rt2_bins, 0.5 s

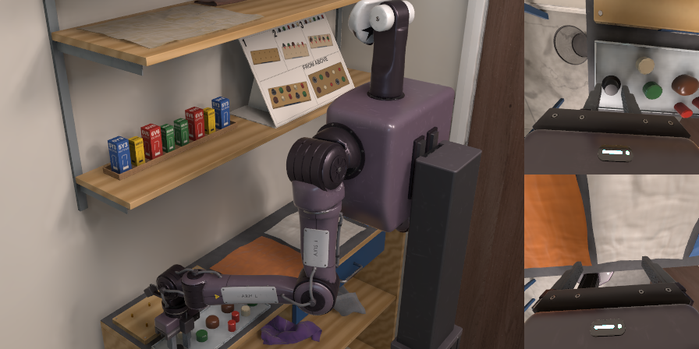R 392 -264 922, 0 0 -100, 0 -100 0, 110. L 387 363 848, 0 0 -100, 0 -100 0, 36. Base. Camera -575 1154 1966, 58 -68 -45, -76 -64 -1

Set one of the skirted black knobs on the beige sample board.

0 128 128 128 128 128 128 0 128 128 126 127 129 128 255 128 128 128
